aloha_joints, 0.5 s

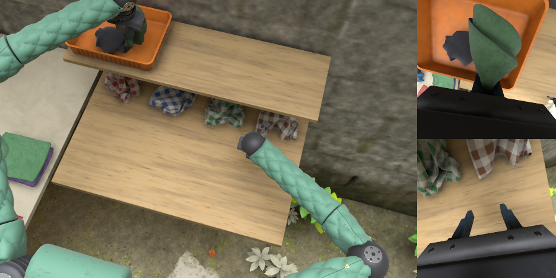R joints 81 55 -90 112 62 -71 63, 801 -261 94, 40 3 -92, -2 -100 -4, 59. L joints 115 35 -98 81 99 -98 44, 904 218 469, 13 11 -98, 0 -99 -11, 11. Torso joints 648. Base. Camera -19 -317 1705, 45 13 -89, 28 -96 1
[2.006, 0.613, -1.714, 1.409, 1.721, -1.711, 0.766, 0.10, 1.413, 0.960, -1.578, 1.950, 1.084, -1.233, 1.102, 0.54, 0.648, 0.000, 0.000, 0.000]

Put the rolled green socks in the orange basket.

[1.997, 0.613, -1.713, 1.405, 1.714, -1.701, 0.778, 0.06, 1.417, 0.958, -1.587, 1.950, 1.044, -1.237, 1.084, 0.54, 0.648, 0.000, 0.000, 0.000]
